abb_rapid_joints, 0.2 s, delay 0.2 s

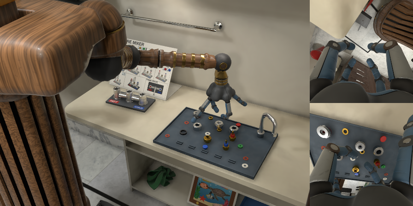R joints -26 67 97 89 -66 -83 66, 669 -459 92, 0 0 -100, -67 -74 0, 33, tips 0 -26 163, 144 0 160, 0 26 163, -146 0 158. L joints 76 77 -96 142 77 -97 140, 436 300 275, 0 0 -100, -26 -96 0, 60, tips 0 40 179, 39 0 179, 0 -40 179, -40 0 179. Torso joints 410. Base. Camera -692 -786 1067, 75 37 -54, 40 -91 -6
T_ROB_R: MoveAbsJ [-25.8,66.5,97.4,89.2,-66.0,-82.6,65.7], vmax, fine, tool0;
T_ROB_R: g_MoveTo 32.7;
T_ROB_R: Set_thumb [0.0,-26.1,163.0];
T_ROB_R: Set_index [143.6,0.3,159.8];
T_ROB_R: Set_middle [-0.2,26.2,163.0];
T_ROB_R: Set_ring [-145.8,0.3,157.7];
T_ROB_L: MoveAbsJ [76.5,76.8,-96.0,141.8,76.7,-96.7,139.9], vmax, fine, tool0;
T_ROB_L: g_MoveTo 60.1;
T_ROB_L: Set_thumb [0.0,39.8,178.8];
T_ROB_L: Set_index [39.4,0.0,178.7];
T_ROB_L: Set_middle [0.0,-39.8,178.8];
T_ROB_L: Set_ring [-39.6,0.0,178.6];
Set_torso [409.8];
Set_base [0.0,0.0,0.0];

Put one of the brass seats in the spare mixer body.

T_ROB_R: MoveAbsJ [-25.7,66.5,97.4,89.1,-66.1,-82.6,65.8], vmax, fine, tool0;
T_ROB_R: g_MoveTo 75.3;
T_ROB_R: Set_thumb [0.0,-56.8,178.6];
T_ROB_R: Set_index [132.9,0.3,167.5];
T_ROB_R: Set_middle [-0.2,56.8,178.6];
T_ROB_R: Set_ring [-131.5,0.3,167.8];
T_ROB_L: g_MoveTo 59.8;
T_ROB_L: Set_index [39.7,0.0,178.8];
T_ROB_L: Set_middle [0.0,-39.9,178.5];
T_ROB_L: Set_ring [-39.9,0.0,178.8];
Set_base [0.1,0.2,0.0];
